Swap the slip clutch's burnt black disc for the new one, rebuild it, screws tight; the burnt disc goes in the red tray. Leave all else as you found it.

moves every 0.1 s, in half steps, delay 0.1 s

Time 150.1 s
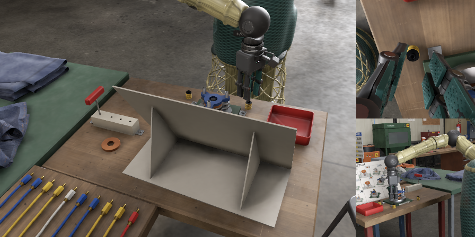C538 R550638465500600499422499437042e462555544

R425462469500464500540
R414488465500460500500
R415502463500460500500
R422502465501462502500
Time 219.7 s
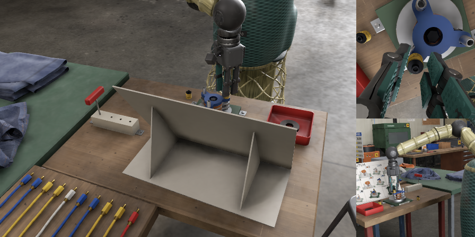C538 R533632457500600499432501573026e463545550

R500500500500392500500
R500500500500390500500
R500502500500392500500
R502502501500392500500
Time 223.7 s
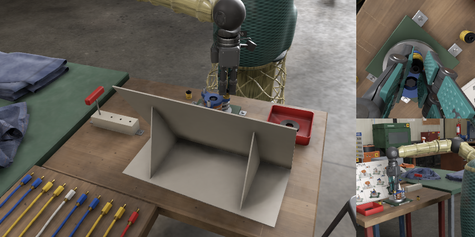C538 R533632457500600499480499402017e450567544

R501500502501604502500
R501500502501604502500
R501500502500606500500
R501500502500604500500e517468508
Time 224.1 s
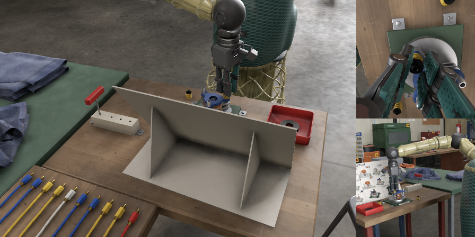C538 R533632457500600499416500446017e454559546

R502500501500604500500
R502500501501606502500
R502500501501606502500
R501500502500608500500
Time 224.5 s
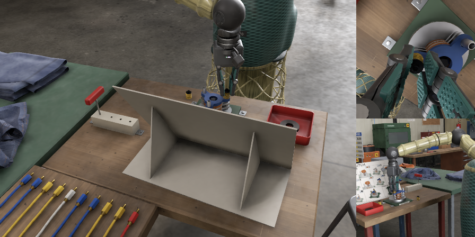C538 R533632457500600499403500523017e459551549

R501500502500608500500
R501500502500608500500
R502500501500610500500
R502500501500610500500
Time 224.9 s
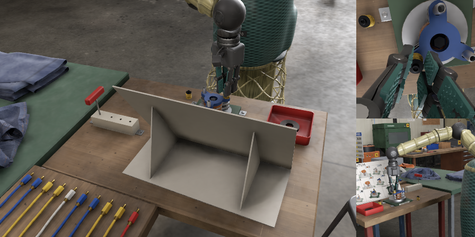C538 R533632457501600499460502592017e466541551

R502500501502610501500
R502502501502610501500
R501502502500610500500
R501500504500608500500
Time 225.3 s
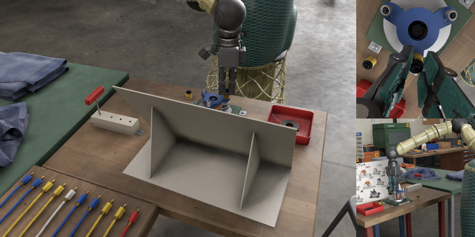C538 R533632457500600499532501595017e477531554

R501500502501592502500
R501500502501550502500
hold
hold
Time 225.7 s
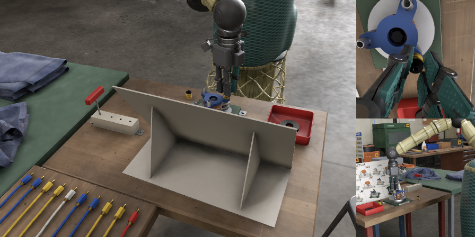C538 R533632457500600499576501566017e485525556

R501500502502500499513
hold
hold
R502500501
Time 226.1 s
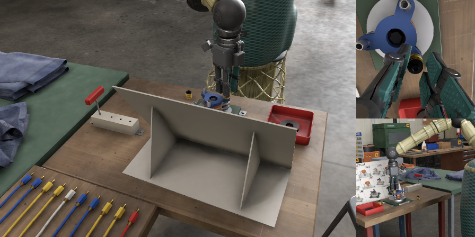C538 R533632458500600500576500565030e485526556

hold
hold
hold
R501476498500496500500
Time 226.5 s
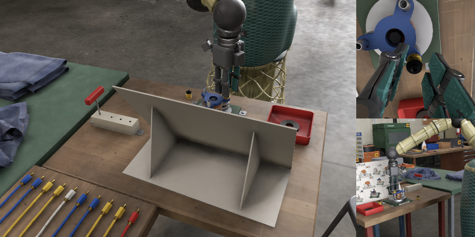C538 R533632458500600500576500565031e485526556

R503458495500486500515
R507466488498452501500
R511488478500416500500
R513500472502396501500
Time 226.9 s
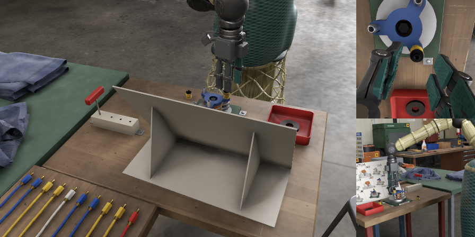C538 R535626455500600499548501588046e480529554

R515500471501392502500
R517498472500392500500
R515498471500392500500
R514502469500392500500
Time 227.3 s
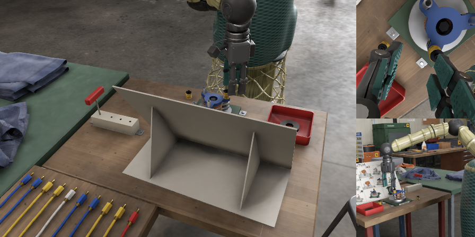C538 R538625449500600500468500595046e474541546

R515502473500394500500
R516508475500396500500
R515516473500398500500
R515530471499396498500
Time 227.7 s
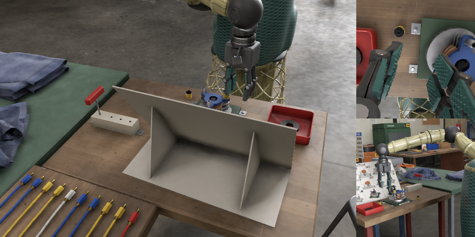C538 R541628442500600500406500534046e472553538

R515542473499396498500
R515552473500398500500
R515552473498402501500
R513544480498420501500
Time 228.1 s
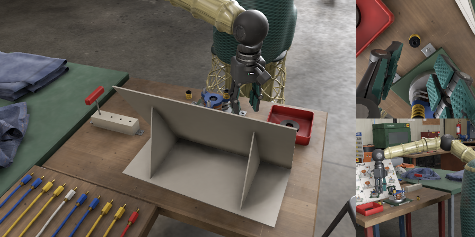C538 R544639435500600499408500460046e472567531

R507530486500440500500
R504516493500466500500
R503506497498488501500
hold
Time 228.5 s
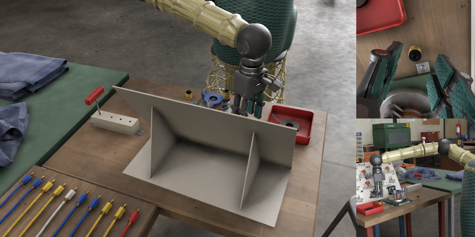C538 R545642434500600499419499441046e472572528

R501500502500500500500
R500502500500500500487
R500510500
R501522502
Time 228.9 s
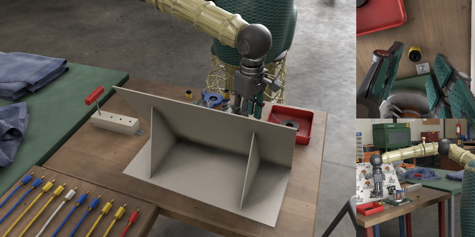C538 R545643434500600499419499441033e472572528

R502536499
R502544499
R500540500
R500530500
